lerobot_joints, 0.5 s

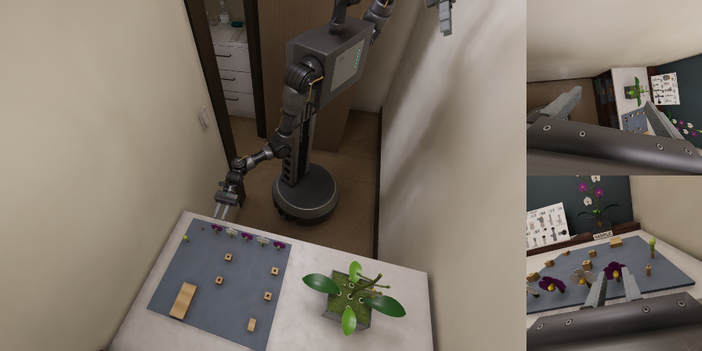R joints -4 8 111 79 -49 -5 -1, 81 -805 69, 47 -87 -14, -88 -47 0, 27. L joints 166 2 -112 87 -48 40 -152, 458 -57 731, 56 -31 -77, 8 -90 43, 110. Torso joints 867. Base. Camera 656 -996 1096, -46 39 -80, 70 71 -6
{"right_j1.pos": -4.3, "right_j2.pos": 7.7, "right_j3.pos": 111.0, "right_j4.pos": 78.7, "right_j5.pos": -48.7, "right_j6.pos": -5.3, "right_j7.pos": -1.3, "right_grip.pos": 25, "left_j1.pos": 165.7, "left_j2.pos": 2.2, "left_j3.pos": -111.9, "left_j4.pos": 86.8, "left_j5.pos": -48.3, "left_j6.pos": 40.3, "left_j7.pos": -152.3, "left_grip.pos": 100, "t1.pos": 866.8, "forward.pos": 0.0, "left.pos": 0.0, "turn_left.pos": 0.0}

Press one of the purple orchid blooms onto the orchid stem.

{"right_j1.pos": -3.9, "right_j2.pos": 10.2, "right_j3.pos": 111.1, "right_j4.pos": 73.7, "right_j5.pos": -48.7, "right_j6.pos": -4.5, "right_j7.pos": -4.3, "right_grip.pos": 25, "left_j1.pos": 165.6, "left_j2.pos": 2.1, "left_j3.pos": -111.9, "left_j4.pos": 86.8, "left_j5.pos": -48.3, "left_j6.pos": 40.3, "left_j7.pos": -152.3, "left_grip.pos": 100, "t1.pos": 867.1, "forward.pos": 0.0, "left.pos": 0.0, "turn_left.pos": 0.0}
